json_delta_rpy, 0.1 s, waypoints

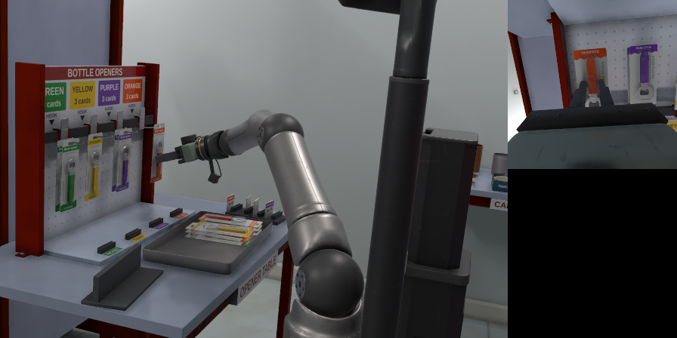R 656 -541 951, 95 1 -32, -1 100 -1, 22. Base. Camera -153 1003 1279, 32 -93 -19, -94 -34 7

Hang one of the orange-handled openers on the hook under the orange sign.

{"arm": {"position": {"x": 4.6, "y": 0.1, "z": -1.2}, "rotation": {"roll": -0.1, "pitch": -0.1, "yaw": 0.1}, "grip": 0.00}, "base": {"forward": 0.0, "left": -0.2, "turn_left": 0.0}}
